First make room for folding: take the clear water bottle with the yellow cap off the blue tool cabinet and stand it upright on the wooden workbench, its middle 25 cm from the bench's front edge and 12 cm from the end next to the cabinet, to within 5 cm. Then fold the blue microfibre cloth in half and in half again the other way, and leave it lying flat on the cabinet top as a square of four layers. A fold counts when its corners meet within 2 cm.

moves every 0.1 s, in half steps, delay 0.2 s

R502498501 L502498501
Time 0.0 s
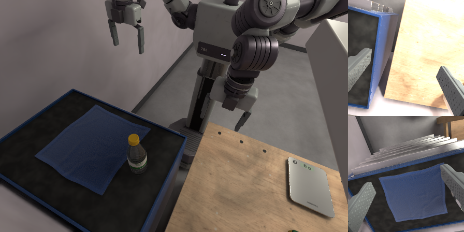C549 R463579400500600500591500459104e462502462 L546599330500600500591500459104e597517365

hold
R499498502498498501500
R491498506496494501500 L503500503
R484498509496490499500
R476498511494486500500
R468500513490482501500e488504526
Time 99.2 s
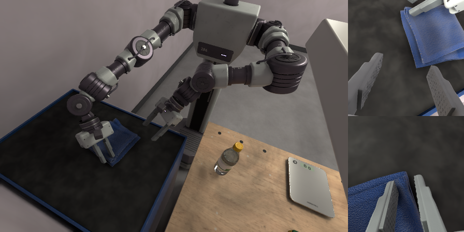C549 R451649314536579451439480423026e471582405 L486634340437570467451497587070e589562350

R540488557500498500500e423456566
R544502571e423476575
R549508574500498500500e437492573
R554508570
R556508568500496500500
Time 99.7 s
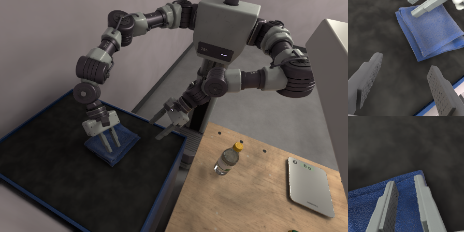C549 R458643325535579450439479424026e449567424 L490633341432567470460500592070e596562348

R556510568
R551510567500498500500
R546508562
R530504542
R515500517
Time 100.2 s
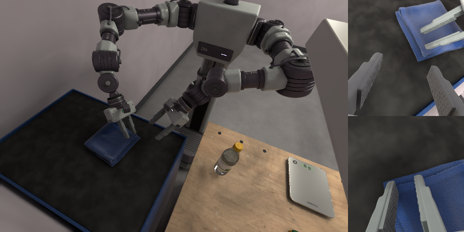C549 R470646340535579450440478423026e440567437 L490633340432567470460500592070e596562348

R507500502
hold
hold
hold
R502514501493500506500
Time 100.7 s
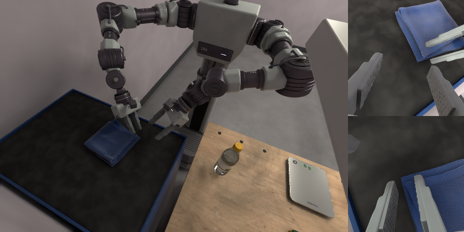C549 R473646345536579450440478423026e439568440 L490633340432567470460500592070e596562348

R502528501488500509500
R503534503492500508500
R501524502
R502520501
R502514499500500500494
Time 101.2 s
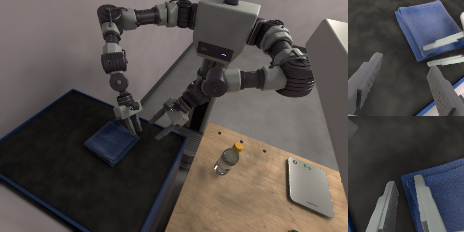C549 R473652346532578446442471424026e438572441 L490633341432567470460500592070e596562348

R501508498
R501506496500500500487
R501504496
R501504496500500500493
R499504496500500500494
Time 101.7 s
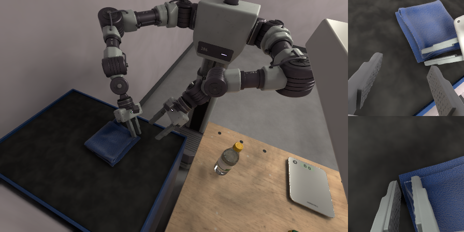C549 R473654345532577445442471424013e439573441 L490633341432567470460500592070e596562348

R499504496
hold
R502502499
R500494500
R496484499502500499490
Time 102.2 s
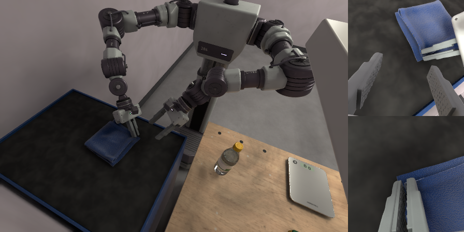C549 R472655343532577445442471424006e439573440 L490633341432567470460500592070e596562348

R485474498
R476468496
R465468495
R463472493
R474484497
